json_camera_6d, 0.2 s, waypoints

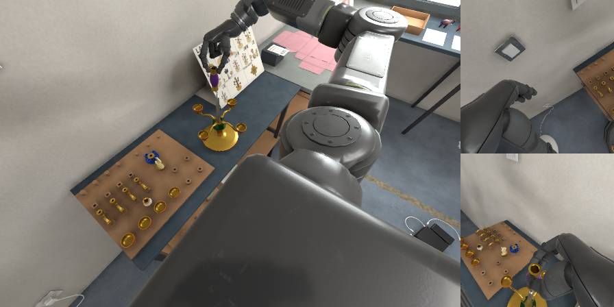R -51 -268 593, -14 87 47, -97 -20 10, 17, tips 15 31 124, 23 63 125, 5 64 125, -10 43 56, -22 42 51. L -511 93 129, 21 65 73, 79 33 -52, 96, tips 15 12 123, 21 -106 124, 4 -106 125, -13 -107 122, -28 -104 102. Base. Head -55 57. Camera 701, 0 -54 -84
{"right": {"position": [-0.051, -0.268, 0.593], "rotation": [-0.178, 0.445, -0.878, -0.975, -0.203, 0.095], "gripper": 0.017, "thumb": [0.015, 0.031, 0.124], "index": [0.023, 0.063, 0.125], "middle": [0.005, 0.064, 0.125], "ring": [-0.010, 0.043, 0.056], "little": [-0.022, 0.042, 0.051]}, "left": {"position": [-0.511, 0.093, 0.129], "rotation": [0.575, -0.687, 0.444, 0.790, 0.325, -0.520], "gripper": 0.096, "thumb": [0.015, 0.012, 0.123], "index": [0.021, -0.106, 0.124], "middle": [0.004, -0.106, 0.125], "ring": [-0.013, -0.107, 0.122], "little": [-0.028, -0.104, 0.102]}, "base": [0.000, 0.000, 0.000], "head": [-0.958, 0.994]}

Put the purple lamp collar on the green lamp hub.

{"right": {"position": [-0.046, -0.263, 0.604], "rotation": [-0.178, 0.444, -0.878, -0.975, -0.200, 0.097], "gripper": 0.003, "thumb": [0.017, 0.050, 0.118], "index": [0.022, 0.053, 0.122], "middle": [0.005, 0.055, 0.121], "ring": [-0.011, 0.043, 0.055], "little": [-0.021, 0.041, 0.051]}, "left": {"position": [-0.511, 0.093, 0.129], "rotation": [0.575, -0.687, 0.444, 0.790, 0.325, -0.520], "gripper": 0.096, "thumb": [0.015, 0.012, 0.123], "index": [0.021, -0.106, 0.124], "middle": [0.004, -0.106, 0.125], "ring": [-0.013, -0.107, 0.122], "little": [-0.028, -0.104, 0.102]}, "base": [0.000, 0.000, -0.001], "head": [-0.958, 0.994]}
